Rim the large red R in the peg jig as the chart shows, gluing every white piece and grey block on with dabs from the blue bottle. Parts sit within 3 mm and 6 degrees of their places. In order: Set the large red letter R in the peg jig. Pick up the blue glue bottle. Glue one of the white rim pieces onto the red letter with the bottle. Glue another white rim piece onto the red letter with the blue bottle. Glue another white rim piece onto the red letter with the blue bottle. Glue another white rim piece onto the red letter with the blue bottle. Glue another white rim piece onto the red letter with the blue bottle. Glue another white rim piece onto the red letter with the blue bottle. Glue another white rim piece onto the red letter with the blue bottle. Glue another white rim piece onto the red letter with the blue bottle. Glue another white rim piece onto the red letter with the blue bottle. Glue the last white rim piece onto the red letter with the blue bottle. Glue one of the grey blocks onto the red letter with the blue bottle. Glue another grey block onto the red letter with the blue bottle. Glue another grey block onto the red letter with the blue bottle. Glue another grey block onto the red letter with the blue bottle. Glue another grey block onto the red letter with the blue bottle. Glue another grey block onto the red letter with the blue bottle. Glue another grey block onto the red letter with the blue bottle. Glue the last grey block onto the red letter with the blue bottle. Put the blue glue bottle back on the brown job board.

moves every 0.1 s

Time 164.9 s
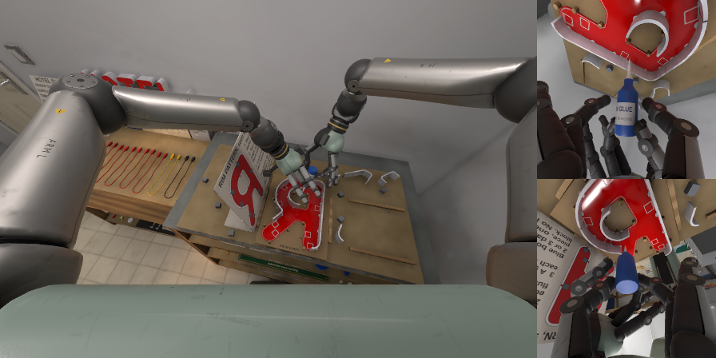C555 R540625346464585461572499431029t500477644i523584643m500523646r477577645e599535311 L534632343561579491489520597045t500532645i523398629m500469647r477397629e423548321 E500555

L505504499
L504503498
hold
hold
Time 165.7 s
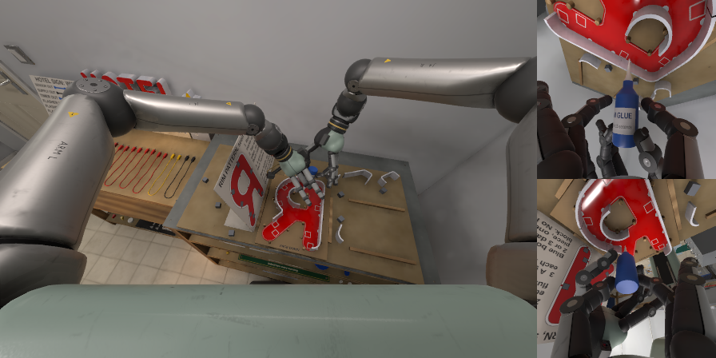C555 R540625346464585461572499431029t500477644i523584643m500523646r477577645e599535311 L537635343561579491489520597040t500530645i523398629m500472647r477397629e426550321 E500555

Lt500495500m500505500
Lt500495500m500505500
Lt500495500m500505500
Lt500495500m500505500
Lt500499500m500501500
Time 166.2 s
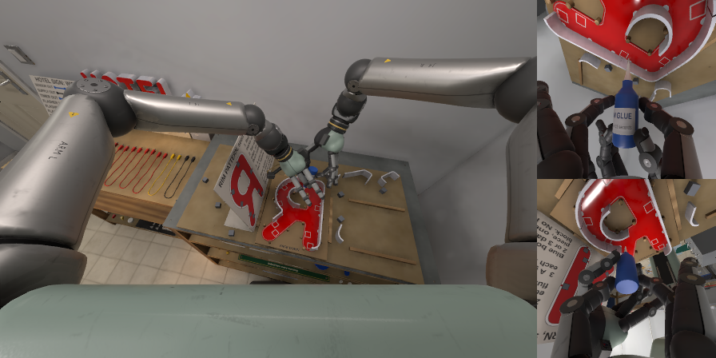C555 R540625346464585461572499431029t500477644i523584643m500523646r477577645e599535311 L537635343561579491489520597030t500525645i523398629m500477647r477397629e426550321 E500555

Lt500497499i500501501m500506498r500501501
Lt500494498i500505504m500511496r500505504
Rt500506499i500504497m500489497 Lt500491497i500506505m500514495r500506505
Rt500502500i500501499m500496499 Li500506505r500506505
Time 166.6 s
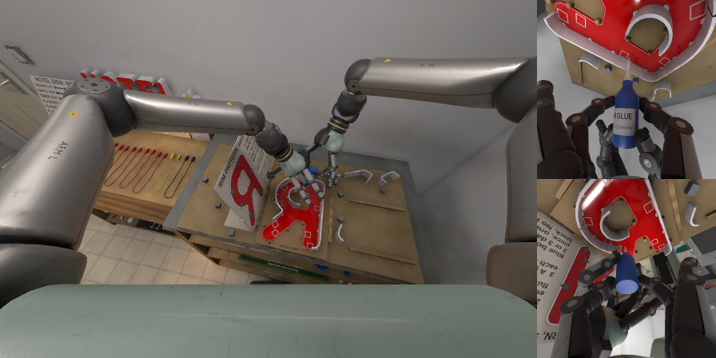C555 R540625346464585461572499431029t500476645i523583644m500523646r477577645e599535311 L537635343561579491489520597028t500524645i523402633m500479646r477402633e426550321 E500555

R500498499t500499500i500501500m500501500 Li500506505r500506505
Li500507505r500506505
Rt500499500m500501500 Li500507505r500507505
Li500507504r500507504
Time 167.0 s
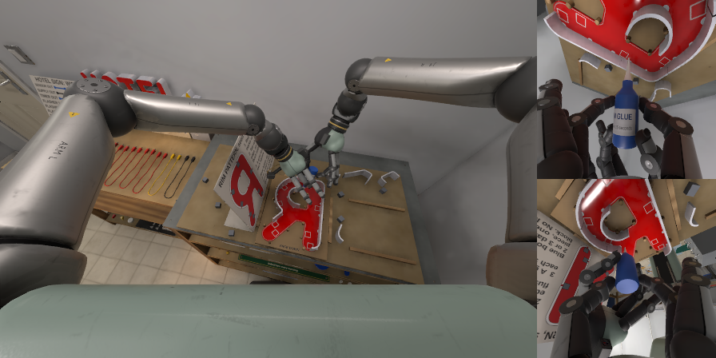C555 R540624346464585461572499431033t500475645i523584643m500525647r477577645e599535311 L537635343561579491489520597027t500524645i523410639m500479646r477409639e426550321 E500555

R500497499t500497500i500504498m500503500r500505498 Li500507504r500506504
R503489503t500492500i500508495m500507500r500511495 Li500507504r500506504
R506481506t500493500i500509494m500506500r500517491 Li500507504r500507504
R507478508i500512491r500516490 Li500507503r500503502
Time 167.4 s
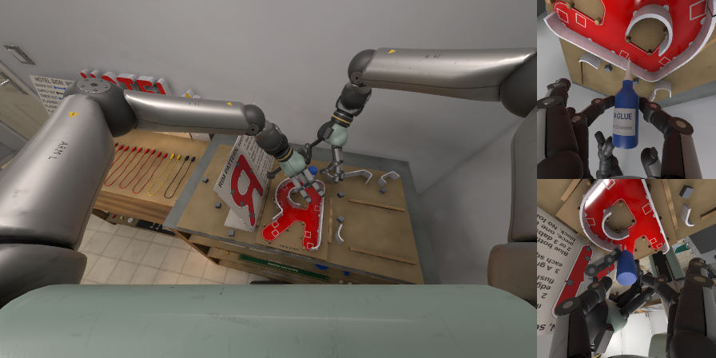C555 R542619349464585461572499430044t500469645i523591638m500530647r477590639e598532311 L537635343561579491489520597027t500524645i523418643m500479646r477417643e426550321 E500555

R507480507i500509493r500513491
R504487504i500505496r500509493 Li500503501r500501500
Ri500504497r500506495 Lr500500499
Ri500504497
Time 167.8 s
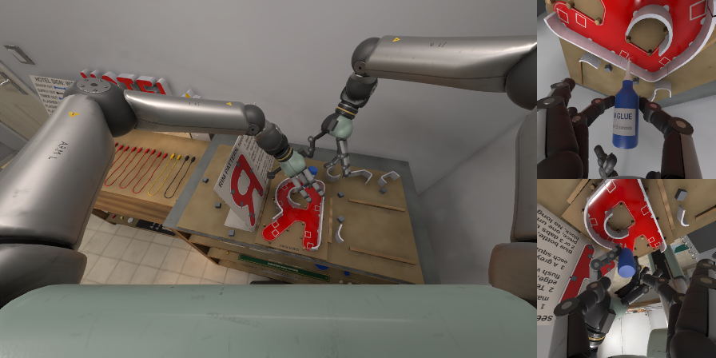C555 R544615351464585461572499430046t500468645i523598634m500531647r477601630e597529311 L537635343561579491489520597027t500524645i523422645m500479646r477418643e426550321 E500555

Lr500502501
R499501499501500500500t500502500i500504496m500498500r500501499 L498499498501499500500r500505502
R503507503504497499500t500505500m500494500 L491501492502495501500
R509516508508494497500t500508500m500491500 L482504484503490503500
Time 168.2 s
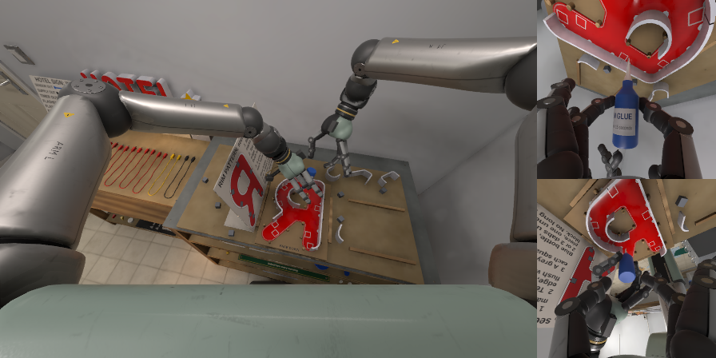C555 R545618352466587464574501433041t500470645i523599632m500528647r477602629e597529311 L534635341560580496483518597027t500524645i523422645m500479646r477422645e424550321 E500555

R515528515513490494500t500511500m500489500 L470509474505483504500e472500494
R520537521517486493500t500503500m500496499 L460512466507477505500
R522542524519484492500t500506498i500501499m500491497r500496504 L456513462508475503500
R524544525520484490500t500502500i500504496m500497500r500501500e496520506 L455514462509474502500
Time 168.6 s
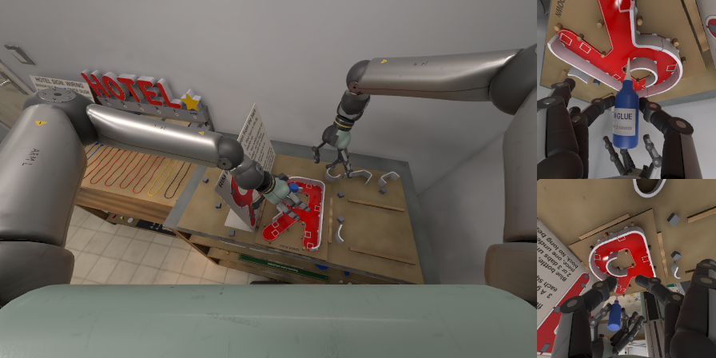C555 R555635362482597481587506451024t500477644i523598633m500519645r477601630e596532313 L518642328552582524451506587027t500524645i523422645m500479646r477422645e411552317 E500555

R524545525519483489500t500500501m500501500e498528506 L458517464510475500500
R525545525518483488500t500503500i500504497m500498500r500500499e497529506 L464520469509478498500
R524543524516483487500t500500501i500505496m500500501r500501499e495529506 L478521481506486499500
R523541523515484487500t500501500m500501501e492527506 L489521491503494500500
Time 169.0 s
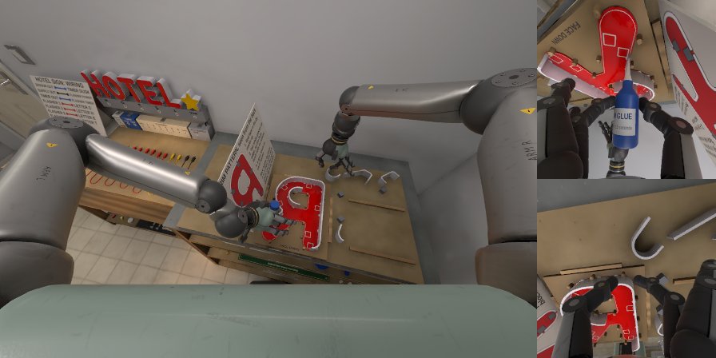C555 R566654374502600503597499475022t500478645i523601631m500518646r477600632e595543315 L505650317544577545429499571027t500524645i523422645m500479646r477422645e404564314 E500555

R517532517512488490500t500504499i500501499m500496499r500502498e493520504 L497513498
R512521511508492493500t500502500i500501499m500499500r500503497e496515503
R506510505504495496500t500502499m500496499r500502498e497511503
Rt500500501i500503498m500501501r500504496 L500499498
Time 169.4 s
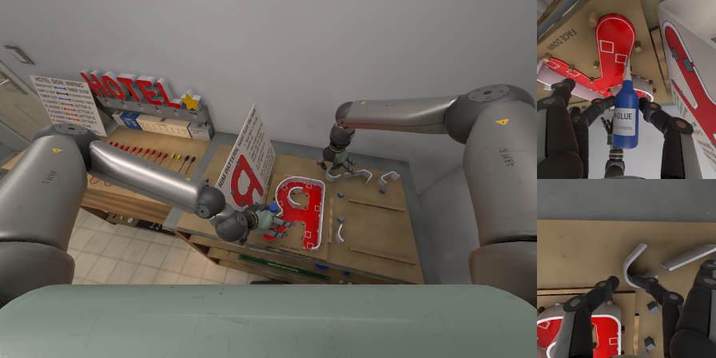C555 R571662379510599513599492486018t500481644i523601631m500516646r477600632e593550316 L504653317544577546429499571027t500524645i523422645m500479646r477422645e403566312 E500555

hold
hold
Ri500501499m500501500r500503498
Rm500501500
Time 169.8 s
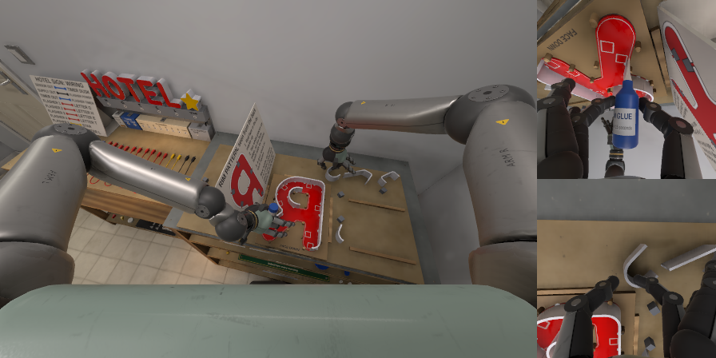C555 R571662379510599513599492486020t500480645i523603629m500517647r477601631e593550316 L504652317544577546429499571027t500524645i523422645m500479646r477422645e403566312 E500555

Rr500503497
Rt500500499r500501499
Rr500501499
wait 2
L501499499
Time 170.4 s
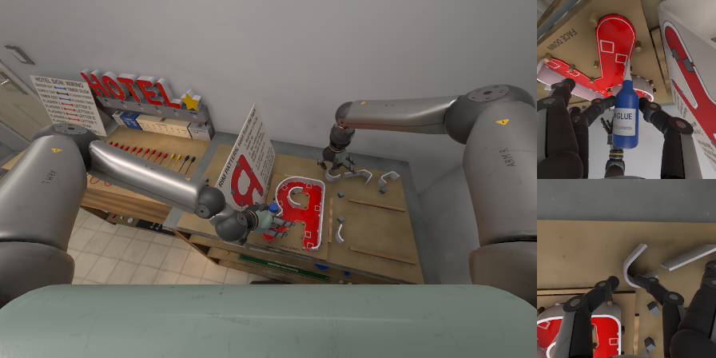C555 R571662379510599513599492486020t500480645i523603629m500518647r477603629e593550316 L504652317544577546429499571027t500524645i523422645m500479646r477422645e403566312 E500555

hold
hold
R499504499 L499507500
R499509499501501500500 L498514502
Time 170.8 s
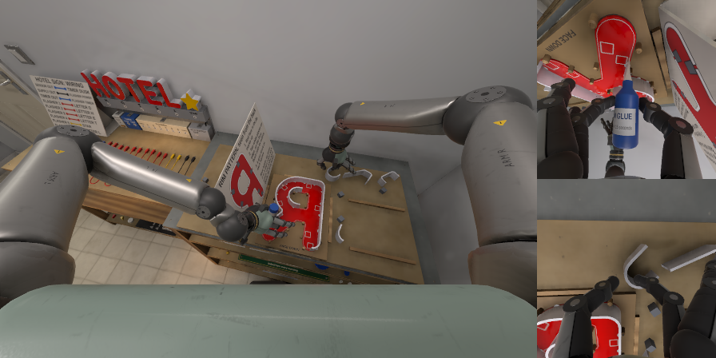C555 R570663379510599513599492486020t500480645i523603629m500518647r477603629e593551316 L504655318544577546429499571027t500524645i523422645m500479646r477422645e403567312 E500555

R499514499 L498513502
R499515500 L499507500
R499513499 L500497499
R500509499 L499488497e501490503
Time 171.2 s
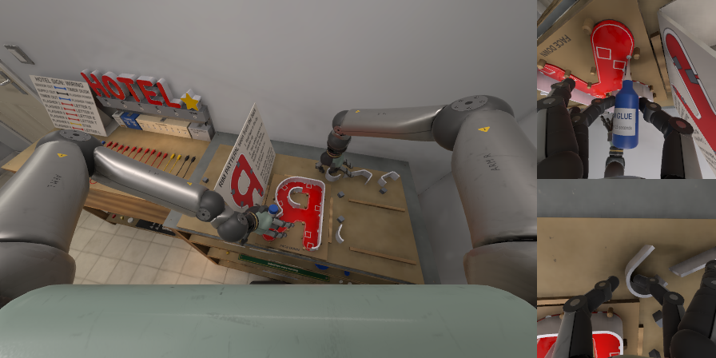C555 R570670379510598514598492485020t500480645i523603629m500518647r477603629e591555317 L504656318544577546429499571027t500524645i523422645m500479646r477422645e402569311 E500555

R500504498 L494483489
R500501498 L489484480
L486496476
L487508478499499500500
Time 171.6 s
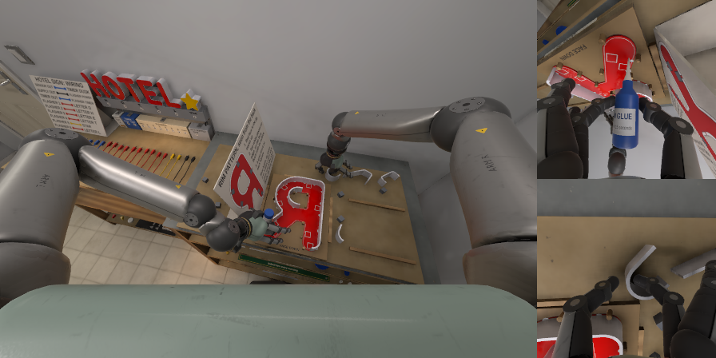C555 R570670379510598514598492485020t500480645i523603629m500518647r477603629e591556317 L500653310544577546429499571027t500524645i523422645m500479646r477422645e399567310 E500555

L491509486
hold
hold
hold
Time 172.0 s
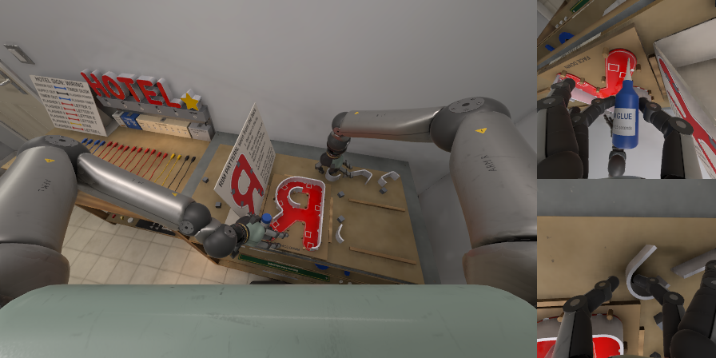C555 R570670379510598514598492485020t500480645i523603629m500518647r477603629e591556317 L498654309544578545429499570027t500524645i523422645m500479646r477422645e396570308 E500555

hold
hold
Rt500501500m500498500 L500503499
Rt500504500m500495500 L501507500e498509496
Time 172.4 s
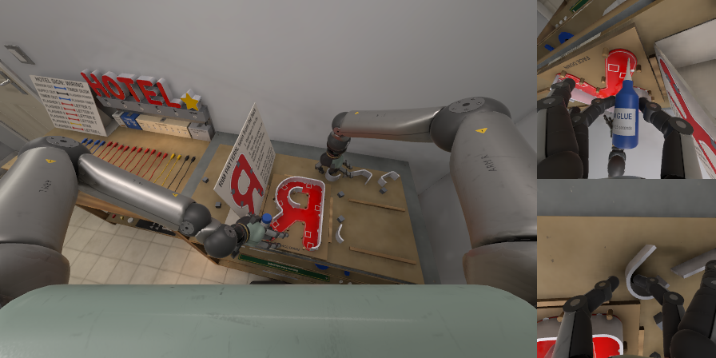C555 R570670379510598514598492485019t500480645i523603629m500517647r477603629e591556317 L499655309544577546429499570027t500524645i523422645m500479646r477422645e397570308 E500555

Rm500495500 L501508500e495512493
Rt500504500m500495500 L500506499e494510493
Rt500504501m500495500 L499497498e496502497
Rt500504501m500495500 L501489498
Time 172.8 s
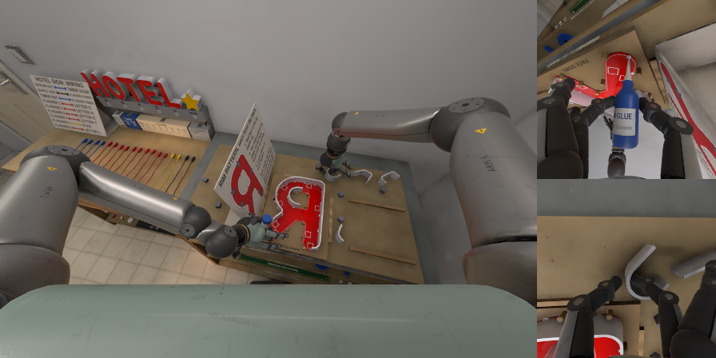C555 R570670379511598514598492485009t500485645i523603629m500511647r477603629e591556317 L499656309544577546429499570027t500524645i523422645m500479646r477422645e395574306 E500555

Rt500504500m500494500 L510490495
Rt500506500m500494500 L519496491501500500500
Rt500506500 L523500490
Rt500502499m500497498 L521500491e527512509
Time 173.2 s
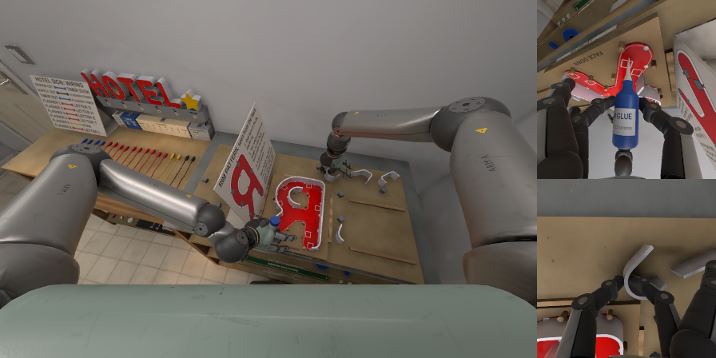C555 R570670380510598514598492485002t500489646i523603629m500508648r477603629e591556317 L507654306544577546429499570027t500524645i523422645m500479646r477422645e403577309 E500555

Rt500504497i500497503m500492495r500497503 L513499493
Rt500506497i500494505m500488494r500494505
Rt500506497i500494505m500489495r500494505 L499500499
Ri500494505m500490496r500494505
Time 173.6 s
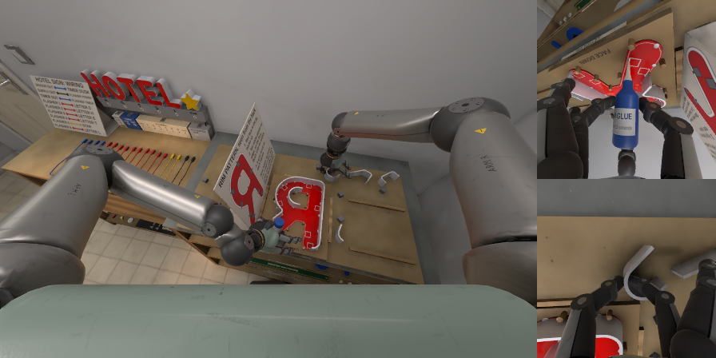C555 R570671379510598514598492485000t500489645i523598633m500507646r477597633e591556317 L509655305544577546429499570027t500524645i523422645m500479646r477422645e407579311 E500555

Ri500494505r500494505 L499499499500501500500
Ri500494505r500494505
Ri500493505r500493505
hold
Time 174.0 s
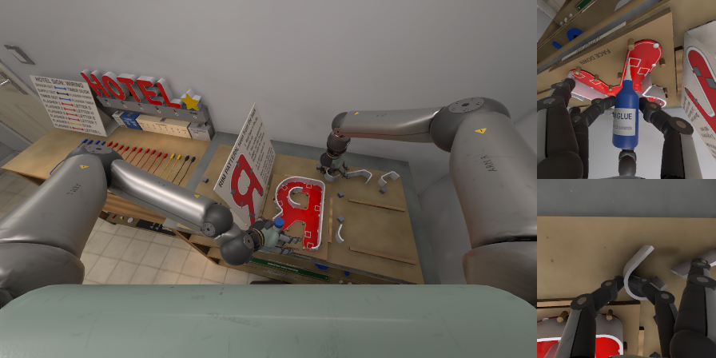C555 R570671379510598514598492485000t500489645i523590639m500507646r477590639e591556317 L509655305544577546429499571027t500524645i523422645m500479646r477422645e407579311 E500555

Le490513490
Ri500498501r500498501 Le482526480
L499500498e482531475
Ri500497501r500498501 Le485530474
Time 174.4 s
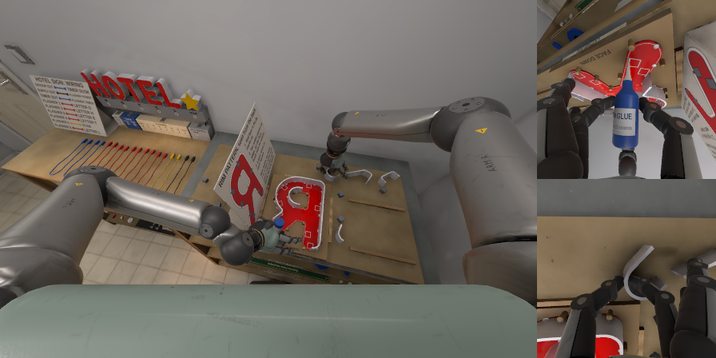C555 R570670379510598514598492485000t500489645i523587641m500507646r477587641e591556317 L509655305544577546429499571027t500524645i523422645m500479646r477422645e402588304 E500555

Ri500496502r500497502 L500499498e487528474
Ri500496502r500496502 Le489526473
Ri500495503 Le491524473
Le492523471
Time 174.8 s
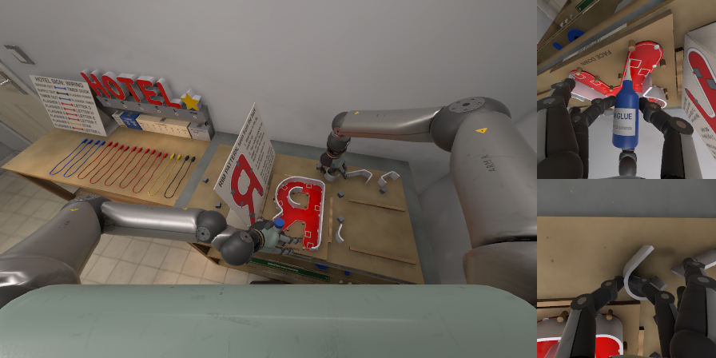C555 R570670380510598514598492485000t500489645i523582643m500507646r477583643e591556317 L509654305544577546429499570027t500524645i523422645m500479646r477422645e397600292 E500555

Rr500498501 L500499499e494523471
Rr500497501 Le496522471
L500499498e498521471
L501499498e500520471
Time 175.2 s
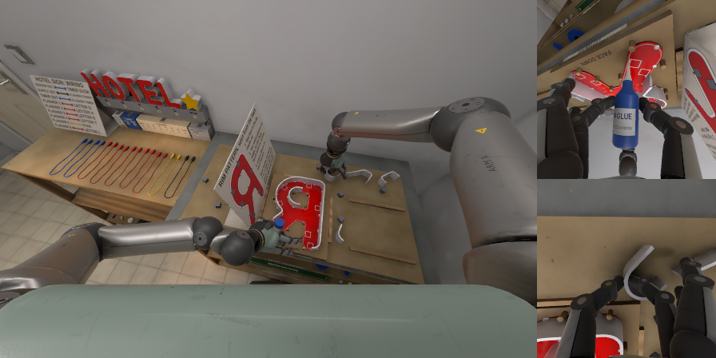C555 R570670380510598514598492485000t500489645i523580645m500507646r477580644e591556317 L509654305544577546429499570027t500524645i523422645m500479646r477422645e395610279 E500555

Rr500497501 Le501519471
Le503518470
Le504517469
Le506516470
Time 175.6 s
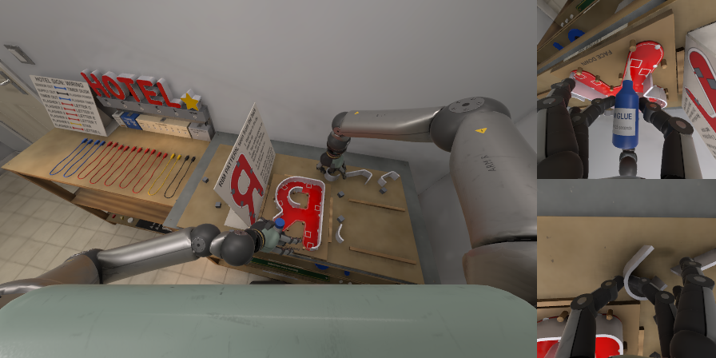C555 R570670380510598514598492485000t500489645i523580645m500507646r477578645e591556317 L509655305544577546429499570027t500524645i523422645m500479646r477422645e395619266 E500555

L501499498e507515470
L501499499e511519461
L500499497500500500500e511516464
L500498499e511512471
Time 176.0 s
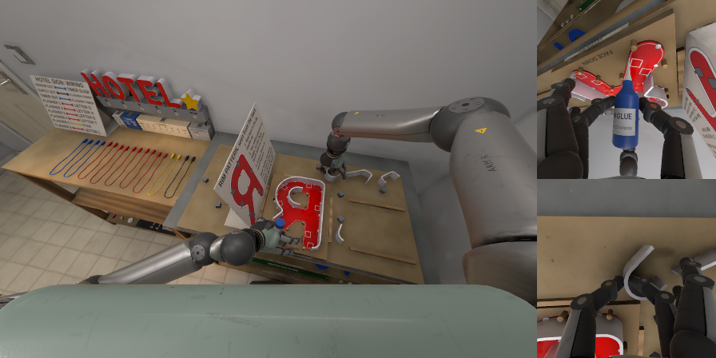C555 R570670380510598514598492485000t500489645i523580645m500507646r477578645e591556317 L509654305544577546429499570027t500524645i523422645m500479646r477422645e399625252 E500555

L501499499e513511470
Le513510470
R500499499 Le514509472
Le515508473
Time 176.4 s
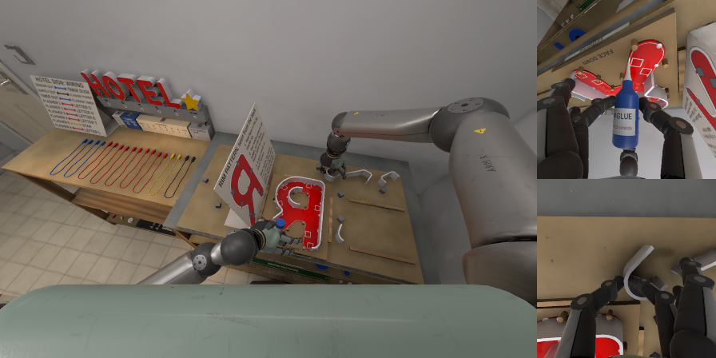C555 R570671380510598514598492485000t500489645i523580645m500507646r477578645e591556317 L509655305544577546429499570027t500524645i523422645m500479646r477422645e404630239 E500555

L500499498e517507473
Le518506475
L500501499500501500500e513504481
L498504499e504501492
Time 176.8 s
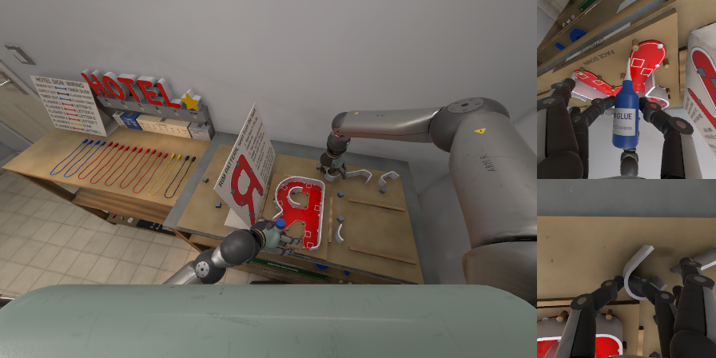C555 R570671380510598514598492485000t500489645i523580645m500507646r477578645e591556317 L508655305544577545429499571027t500524645i523422645m500479646r477422645e411632229 E500555

R499493499 L497507499e497499498
R499481499 L499507499e496499501
R499467499 L500501498e500500500
R498457497 L500492497e505502497
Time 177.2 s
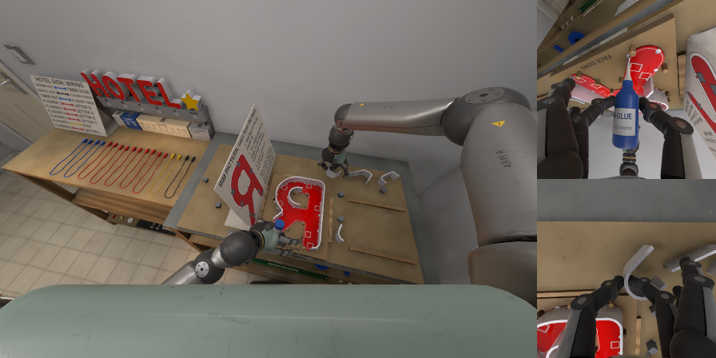C555 R570661379510598514598492485000t500489645i523580645m500507647r477578645e593551316 L508657305544577545429499571027t500524645i523422645m500479646r477422645e409631228 E500555

R489459488 L501482497e514505491
R474472473499499500500 L502475498t500491497m500512497e526507484
R462486462499498500500 L505468497500500499500e549510470
R456496457500498499500 L510459495498499498500e570510465
